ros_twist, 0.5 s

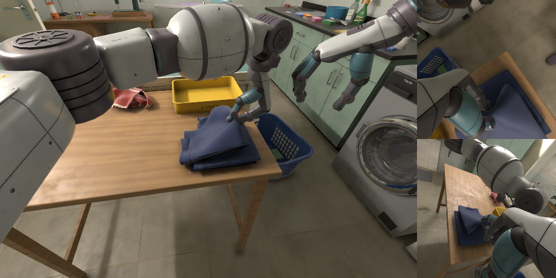R 600 -340 242, 0 1 -100, 64 77 0, 59, tips 21 18 153, 30 98 154, 6 98 155. L 725 -184 107, 0 69 -72, -1 72 69, 1, tips 23 -38 153, 30 -60 154, 4 -59 153. Base. Head -10 42. Camera 257 -14 467, 73 -13 -67, -17 -99 0

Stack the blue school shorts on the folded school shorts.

right_twist: {linear: {x: 0.000, y: 0.000, z: 0.000}, angular: {x: 0.00, y: 0.00, z: 0.00}}
right_gripper: {position: 0.059}
right_thumb: {thumb_x: 0.000, thumb_y: 0.000, thumb_z: 0.000}
right_index: {index_x: 0.000, index_y: 0.000, index_z: 0.000}
right_middle: {middle_x: 0.000, middle_y: 0.000, middle_z: 0.000}
left_twist: {linear: {x: -0.005, y: -0.030, z: -0.018}, angular: {x: 0.02, y: 0.00, z: 0.00}}
left_gripper: {position: 0.000}
left_thumb: {thumb_x: 0.000, thumb_y: 0.000, thumb_z: 0.000}
left_index: {index_x: 0.000, index_y: 0.000, index_z: 0.000}
left_middle: {middle_x: 0.000, middle_y: 0.000, middle_z: 0.000}
cmd_vel: {linear: {x: 0.000, y: 0.000}, angular: {z: 0.000}}
head: {pan: 0.00, tilt: 0.00}
